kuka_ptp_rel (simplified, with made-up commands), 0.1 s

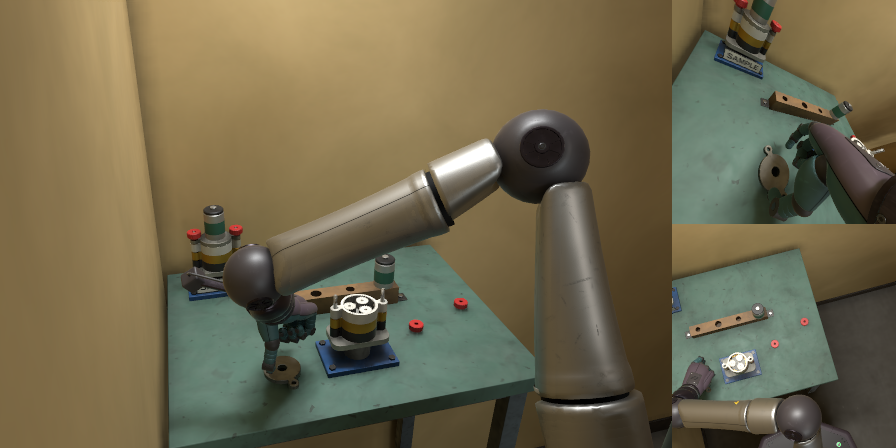R joints 12 35 60 103 -72 75 117, 504 167 35, 0 0 -100, 75 -66 0, 41, tips 15 9 117, 15 86 118, 6 43 74, -10 40 66, -22 39 59. Torso joints 554. Base. Camera -135 406 585, 80 -42 -43, -45 -89 2

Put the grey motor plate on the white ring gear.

PTP_REL {A1 0.07, A2 -0.03, A3 -0.03, A4 0.08, A5 -0.01, A6 -0.09, A7 0.01}
GRIP(41.2)
